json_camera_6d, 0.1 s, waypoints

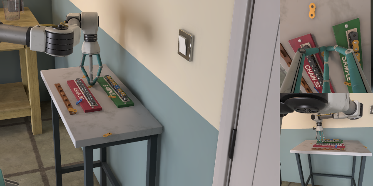R -223 -48 1936, -2 92 40, 90 19 -39, 0, tips 0 -5 200, 4 3 200, -5 3 199. Base. Camera 756, 3 -91 -40
{"arm": {"position": [-0.223, -0.048, 1.936], "rotation": [0.431, -0.349, 0.832, 0.902, 0.192, -0.386], "gripper": 0.000, "thumb": [0.000, -0.005, 0.200], "index": [0.004, 0.003, 0.200], "middle": [-0.005, 0.003, 0.199]}, "base": [0.000, 0.000, 0.000]}

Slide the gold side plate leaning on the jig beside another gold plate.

{"arm": {"position": [-0.241, -0.075, 2.002], "rotation": [0.431, -0.357, 0.829, 0.902, 0.200, -0.383], "gripper": 0.000, "thumb": [0.000, 0.001, 0.197], "index": [-0.003, -0.001, 0.197], "middle": [0.000, 0.000, 0.197]}, "base": [0.000, 0.000, 0.000]}
